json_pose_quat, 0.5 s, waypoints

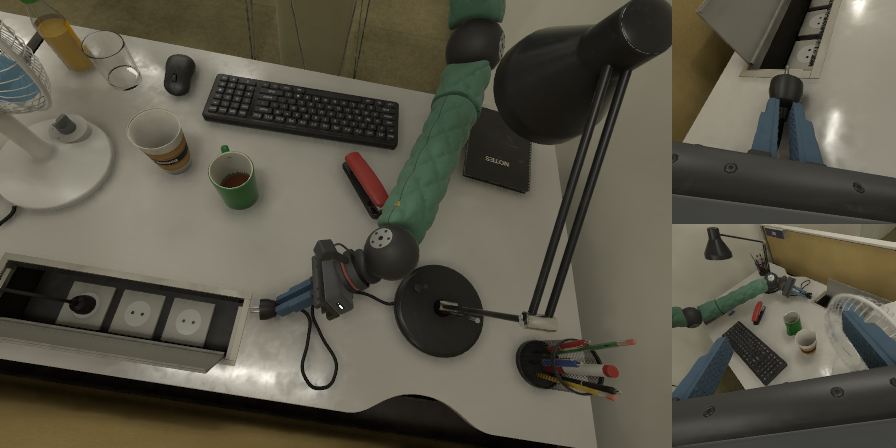R 506 -390 1267, 53 76 -38, 81 -58 -4, 110. L 943 125 777, 45 -76 -47, -83 -17 -53, 11. Camera 1011 171 1350, -38 3 -92, -15 98 10
{"right": {"position": [0.506, -0.390, 1.267], "rotation": [0.270, -0.743, -0.370, -0.489], "gripper": 0.110}, "left": {"position": [0.943, 0.125, 0.777], "rotation": [0.099, 0.574, -0.636, 0.506], "gripper": 0.011}}

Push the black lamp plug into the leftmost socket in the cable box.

{"right": {"position": [0.505, -0.390, 1.267], "rotation": [0.269, -0.742, -0.371, -0.489]}, "left": {"position": [0.945, 0.124, 0.780], "rotation": [0.098, 0.573, -0.638, 0.505], "gripper": 0.000}}
